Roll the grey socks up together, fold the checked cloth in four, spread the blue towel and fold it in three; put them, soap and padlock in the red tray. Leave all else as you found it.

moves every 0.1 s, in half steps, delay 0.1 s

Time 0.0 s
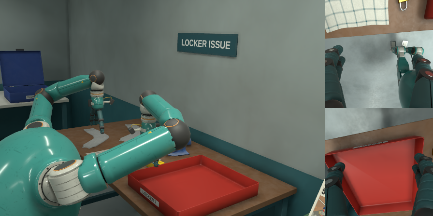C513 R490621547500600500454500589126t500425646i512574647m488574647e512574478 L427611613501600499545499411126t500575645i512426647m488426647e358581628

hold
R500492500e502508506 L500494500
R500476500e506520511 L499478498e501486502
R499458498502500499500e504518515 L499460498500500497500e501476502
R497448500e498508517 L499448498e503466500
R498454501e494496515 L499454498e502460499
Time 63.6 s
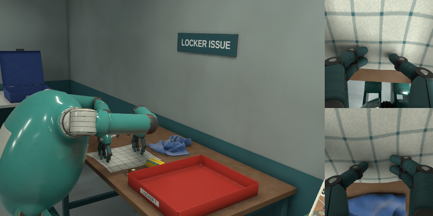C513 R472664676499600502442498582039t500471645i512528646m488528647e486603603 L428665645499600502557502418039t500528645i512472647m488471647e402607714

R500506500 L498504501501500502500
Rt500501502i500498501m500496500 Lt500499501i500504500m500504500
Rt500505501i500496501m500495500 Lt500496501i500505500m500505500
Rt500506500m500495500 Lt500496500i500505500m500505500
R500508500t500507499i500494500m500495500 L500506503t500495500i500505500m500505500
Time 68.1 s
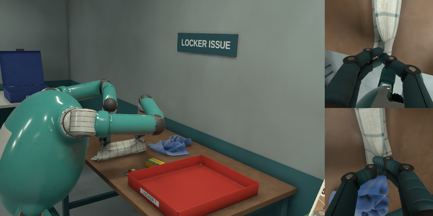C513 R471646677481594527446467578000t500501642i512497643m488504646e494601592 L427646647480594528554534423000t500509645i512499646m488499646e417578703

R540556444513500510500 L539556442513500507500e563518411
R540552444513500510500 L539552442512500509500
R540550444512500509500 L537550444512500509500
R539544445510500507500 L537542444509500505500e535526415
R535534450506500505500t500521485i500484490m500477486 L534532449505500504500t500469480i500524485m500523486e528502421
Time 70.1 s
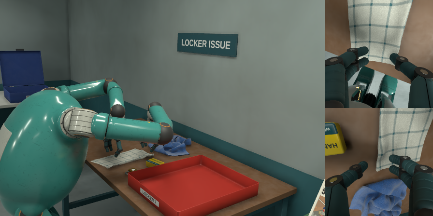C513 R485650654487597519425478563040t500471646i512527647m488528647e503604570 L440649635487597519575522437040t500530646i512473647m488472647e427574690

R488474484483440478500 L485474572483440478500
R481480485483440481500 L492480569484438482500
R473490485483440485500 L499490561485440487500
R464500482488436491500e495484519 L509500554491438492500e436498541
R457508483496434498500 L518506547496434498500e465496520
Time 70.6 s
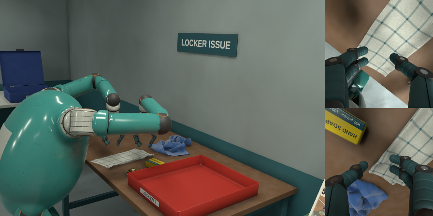C513 R480645650499600500401499512040t500471646i512528647m488528647e501595579 L438644653499600500599501487040t500529646i512472647m488472647e402572714

R451514482498434501500 L528514536500434503500
R443522481500434503500 L533524533500434503500
R439526483500434503500 L537526532501434502500
R442526484500438503500 L533524530501438502500
R464516490500462503500 L521516517501462502500
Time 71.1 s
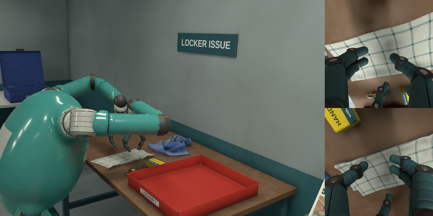C513 R465650645499600499412499452040t500471646i512528647m488528647e501597580 L446649663498600498588503548040t500529646i512472647m488472647e398574718

R488504497 L506506505500488500500
R497500500500498500500
R500500500
R500504500 L499504498500498500500
R501528502501494502500 L498526497500492500500
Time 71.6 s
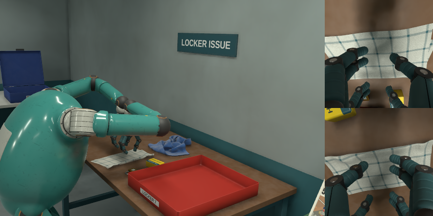C513 R462651644499600499418498442040t500471646i512528647m488528647e500599581 L447651665498600498582503557040t500529646i512472647m488472647e398575718

R501552504500486503500 L492552493502486499500
R498558504498484501500 L491560495502486499500
R498548504500488500500 L492550496500488500500
R500536503 L495534496500492500500
R501520502500498500500 L499522498
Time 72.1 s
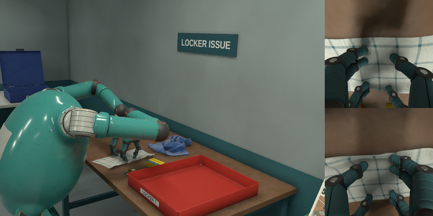C513 R462663645498600498425497434040t500471646i512528647m488528647e499605581 L445663663498600498575503566040t500529646i512472647m488472647e400582718

R500508500 L500512500
R499508498t500499500 L498512501
L498510501
Rt500499500 L498508501t500500499
Ri500501500
Rt500498501 L498506501
hold
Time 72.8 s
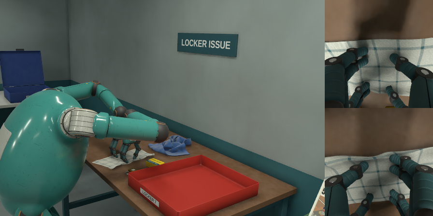C513 R462664645498600499425498434039t500472645i512528647m488528647e499606581 L445664663498600499575502566040t500529645i512473646m488472646e400583717

Rt500502501i500496500m500496500 Lt500497500i500503500m500504500
Rt500504500i500495500m500495500 Li500504500
Rt500504500m500495500 Lm500504500
Rt500505500i500495500m500495500 Lt500497501i500504501m500504501
Ri500495500m500495500 L501506502t500497501i500504501m500504501
Rt500504500m500495500 Lt500496500i500504500m500505500
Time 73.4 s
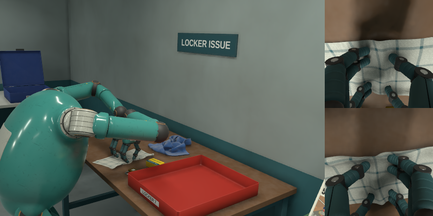C513 R462664645498600498425498434031t500475645i512523646m488523647e499606581 L445664663498600499575502566034t500527645i512476646m488476646e400583718

Rt500504500i500495500m500495500 L500508503t500495500i500505500m500506500
Rt500504500m500495500 Lt500495500i500505500m500505500
R502508499t500504500i500496500m500495500 Lt500496500i500504500m500505500
Rt500504500i500496500m500495500 Lt500496500i500504500m500505500
Rt500504500i500495500m500495500 L500506503t500496500i500504500m500505500
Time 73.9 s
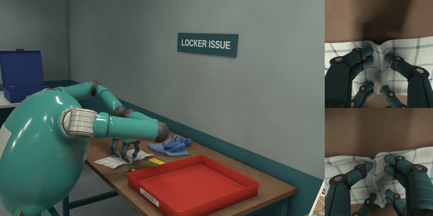C513 R462664645498600498425497434020t500480645i512518646m488517646e499606581 L445664663498600498575502566021t500521645i512482646m488483646e400583718

Rt500504500m500495500 Lt500496500m500505500
R502508499500500500500t500504500i500495500m500495500 Lt500496500i500504500m500504500
Rt500499500i500495500m500495500 L500508503t500496500m500505500
R500506497t500499500i500494500m500495500 Lt500496500i500503500
Ri500494500m500495500 Lt500496500i500503500m500505500
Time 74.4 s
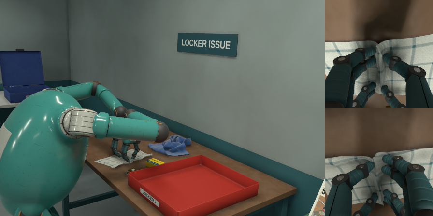C513 R462664645498600499425498434013t500483646i512514647m488511647e499606581 L446664663498600499575502566011t500515645i512487646m488488646e400583718

R503508500i500494500m500494500 Lt500496500i500503501m500505500
Ri500494500m500494500 L498506501t500495500i500504501m500502500
Ri500494500m500494500 Lt500501500i500504500m500499500
Ri500494500m500494500 L500508503t500501500i500505500m500499500
Rt500507498i500495498m500495498 Li500506500
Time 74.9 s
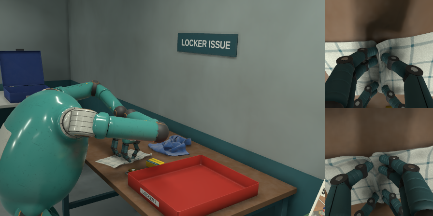C513 R462664645498600499425498434009t500481646i512508647m488505647e499606581 L445664663498600499575502566006t500514646i512490647m488490647e400583718

R503508498t500520492i500486493m500486493 Lt500499500i500501500m500501500
Rt500530484i500478487m500479487 Lt500486494i500509496m500510496
Rt500531482i500476486m500478486 Lt500475487i500517491m500519491
Rt500529483 L500506503t500469481i500524487m500524487
Rt500528484 Lm500521488
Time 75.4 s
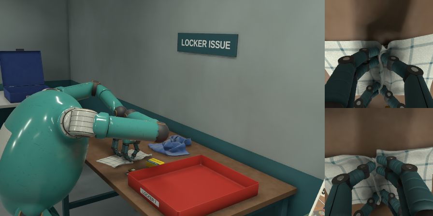C513 R462664645498600499425498434000t500486644i512503645m488501646e499606581 L446664663498600499575502566001t500512645i512493646m488494645e400583718

Li500522488
hold
hold
R510456503 L505456506
R520408510 L514406515
R530386520i500479488 L527386522502500499500
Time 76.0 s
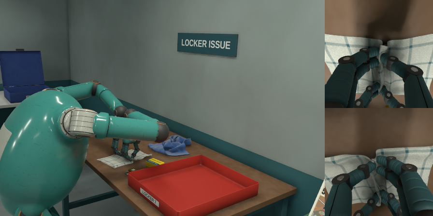C513 R462661645498600498425497434000t500486644i512503645m488501646e499604582 L446661664498600498575503566000t500511644i512494645m488495645e400582718

R538398526500500497500 L536400528502500499500
R555410539505500494500 L555410539505500496500
R568424549505500491500 L567422547507500492500e506462488
R576428553507500490500 L573428552508500491500e511464484
R570434552507500490500 L570434552508500491500e517474482
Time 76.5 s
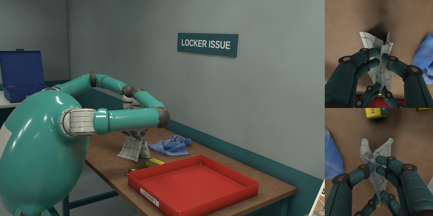C513 R475634654502600501425502434000t500486644i512503645m488501646e499589585 L459634673502600502575497566000t500511644i512494645m488495645e398568716

R544458532 L544460532e513486487
R514494509504502495500 L514494509504500495500e503498498
R489536489510500490500 L488534491510500490500e490504507
R475564477515500483500 L474564479517500482500
R470572470520500480500 L468574472519500478500
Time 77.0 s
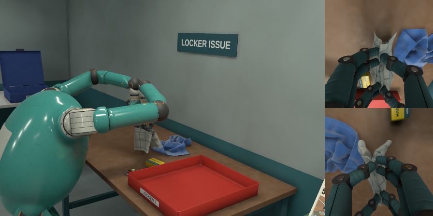C513 R484628661509599507426512434000t500486644i512502645m488501646e499585587 L468628679509599508574488566000t500511644i512494645m488495645e400565714

R466578468520500480500 L463578468517500479500
R460568465513500485500 L460568465512500483500
R455564461508502491500 L456564463509500488500
R453560458507502492500 L451560459507500492500
R450556455505500494500 L449554456505500494500
